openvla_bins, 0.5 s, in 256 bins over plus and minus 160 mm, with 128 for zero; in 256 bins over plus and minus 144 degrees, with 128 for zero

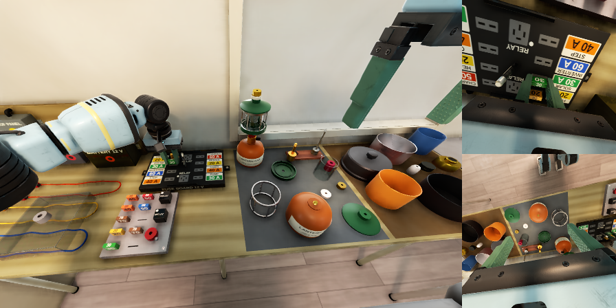R 210 -49 191, 0 73 68, -100 6 -6, 110. L -223 24 581, 1 73 68, -100 6 -5, 28. Base. Camera 457, 0 -73 -68

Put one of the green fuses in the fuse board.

128 128 128 128 128 128 255 128 128 128 128 128 128 0 128 128 128
